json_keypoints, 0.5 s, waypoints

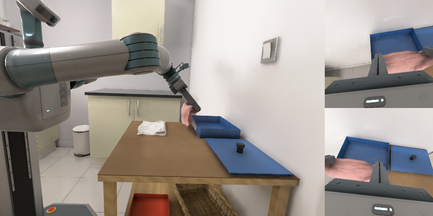R 741 118 138, 67 -1 -75, -2 -100 0, 2. L 744 294 137, 67 -2 -74, -2 -100 0, 2. Base. Camera 553 -689 278, 2 98 -18, 100 -1 4
{"right": {"points": [660.6, 118.9, 227.4, 740.8, 129.0, 138.0, 740.4, 106.5, 137.9]}, "left": {"points": [663.5, 295.5, 226.1, 743.3, 282.4, 136.8, 743.8, 304.8, 136.7]}, "base": [0.0, 0.0, 0.000]}

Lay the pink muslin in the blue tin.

{"right": {"points": [771.5, 118.2, 176.2, 852.3, 125.5, 87.2, 851.5, 105.1, 87.2]}, "left": {"points": [773.1, 292.2, 175.3, 853.3, 280.2, 86.3, 853.8, 301.3, 86.3]}}
